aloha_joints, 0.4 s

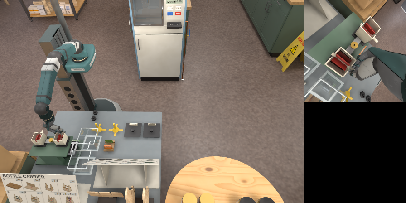R joints 89 61 48 71 92, 101 -675 956, 60 0 -80, -80 2 -60, 4, tips 15 37 124, 24 55 126, 6 56 125. Torso joints 664. Base. Camera 775 -1346 2067, -6 64 -76, 100 4 -5
[1.559, 1.072, 0.846, 1.236, 1.603, 0.04, 0.015, 0.037, 0.124, 0.024, 0.055, 0.126, 0.006, 0.056, 0.125, 0.664, 0.000, 0.000, 0.000]

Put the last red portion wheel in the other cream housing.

[1.559, 1.071, 0.847, 1.235, 1.603, 0.07, 0.015, 0.034, 0.124, 0.024, 0.057, 0.125, 0.006, 0.058, 0.125, 0.664, 0.000, 0.000, 0.000]
